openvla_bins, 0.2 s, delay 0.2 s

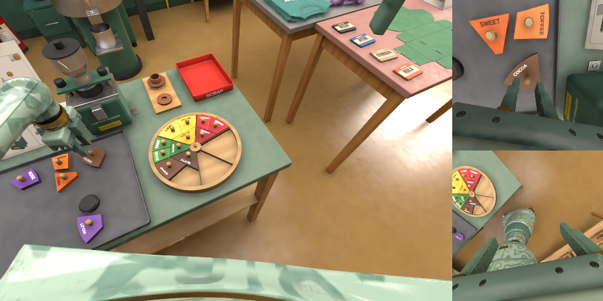R 220 -131 213, 0 53 85, 100 6 -4, 110. L -427 -10 635, 1 52 85, -12 -85 52, 28. Base. Camera 1396, 0 -53 -85

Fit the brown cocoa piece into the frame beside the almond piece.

128 128 128 128 128 128 255 128 132 134 128 128 128 65 128 128 128
